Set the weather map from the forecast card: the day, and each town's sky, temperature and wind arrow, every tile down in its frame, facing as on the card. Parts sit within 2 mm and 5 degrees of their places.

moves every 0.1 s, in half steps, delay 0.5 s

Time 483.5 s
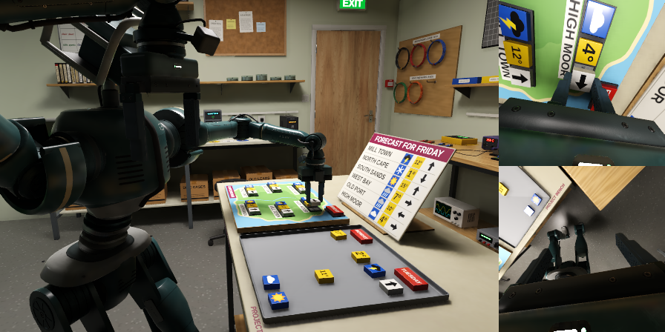C513 R473518363501600500460500408110e407479331 L559596523499600500599501516035e494529558

L500504500
L500510500
L500514500
L500514500
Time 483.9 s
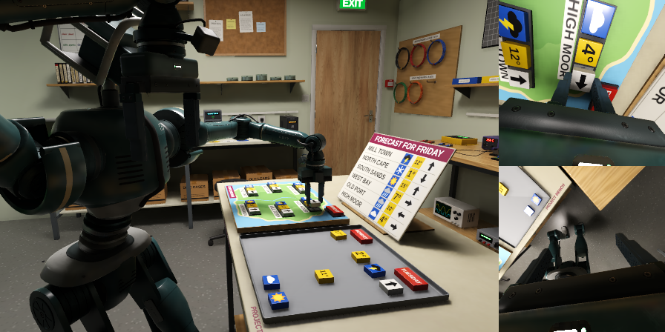C513 R473518363501600500460500408110e407479331 L559596523500600500599500515035e493529558

L500514500
L500512500
L500508500
hold
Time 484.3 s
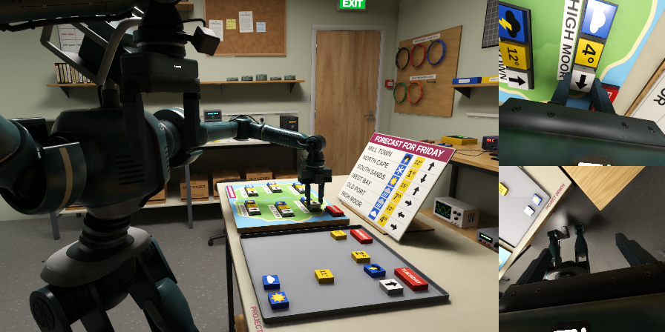C513 R473518363501600500460500408110e407479331 L559598523500600500599500515035e494529558

hold
L500502500500500500510
L500502500500500500508
hold
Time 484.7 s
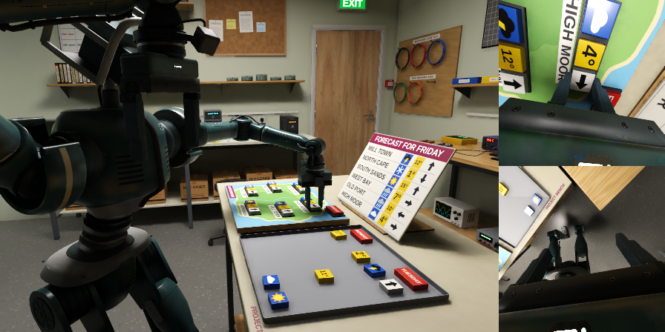C513 R473518363501600500460500408110e407479331 L559600523500600500599500515035e494530557

hold
L500494500500500500507
L500484500
L500468500
L496452499
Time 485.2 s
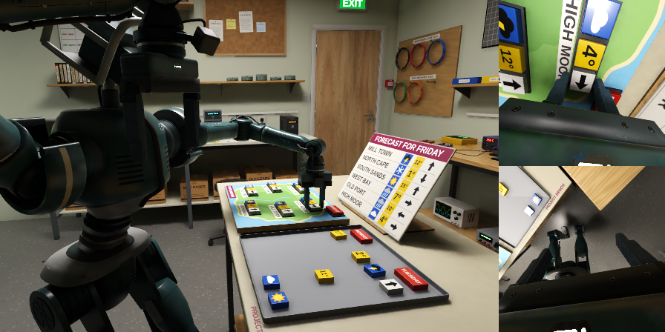C513 R473518363501600500460500408110e407479331 L559601523500600500599500515043e494530557

L486438497
L473430494
L459426491
L446424486
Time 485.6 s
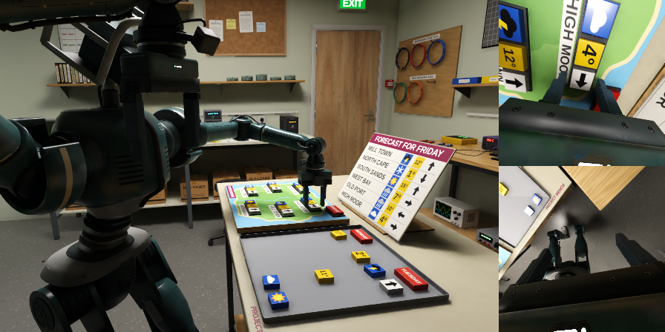C513 R473518363501600500460500408110e407479331 L559598523500600500599500515050e494530557

L436430483
L434442483
L438458484
L448474486
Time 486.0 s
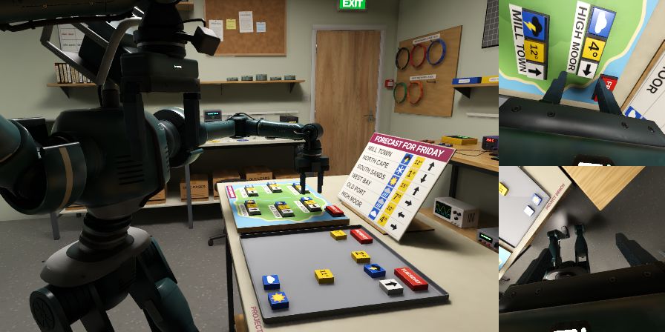C513 R473518363501600500460500408110e407479331 L555585522500600500599500515050e491528559

L463488490
L480496496
L492500498
hold
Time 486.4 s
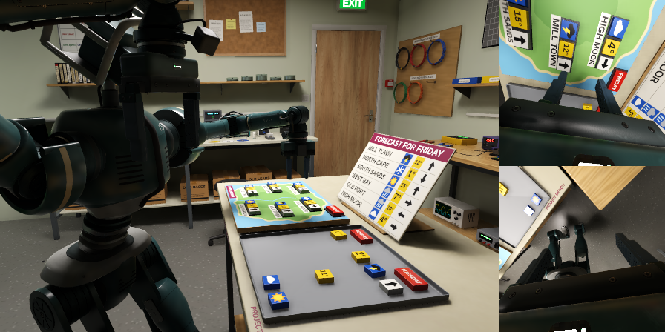C513 R473518363501600500460500408110e407479331 L543572519501600500599499515050e484528564

hold
hold
hold
hold
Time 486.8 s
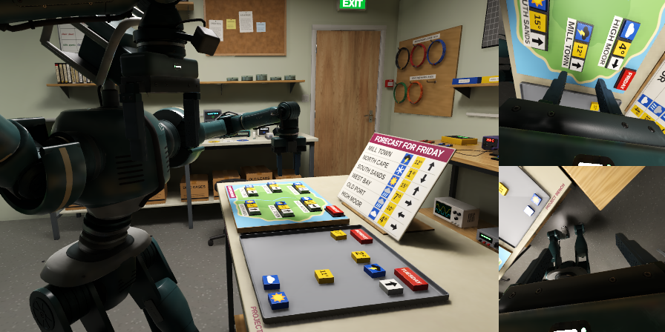C513 R473518363501600500460500408110e407479331 L535568517500600500599500515050e480528566

hold
hold
hold
hold
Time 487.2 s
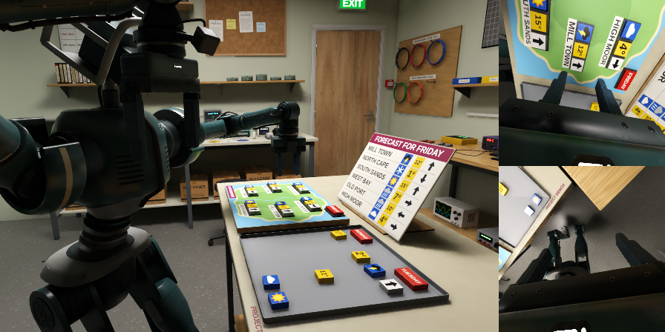C513 R473518363501600500460500408110e407479331 L535568517500600500599500515050e480528566

hold
hold
hold
hold
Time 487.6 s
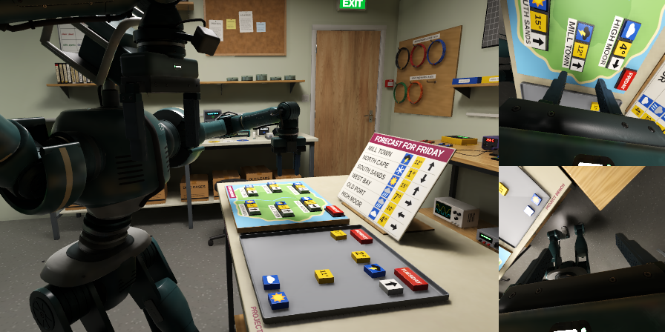C513 R473518363501600500460500408110e407479331 L535568517500600500599500515050e480528566

done
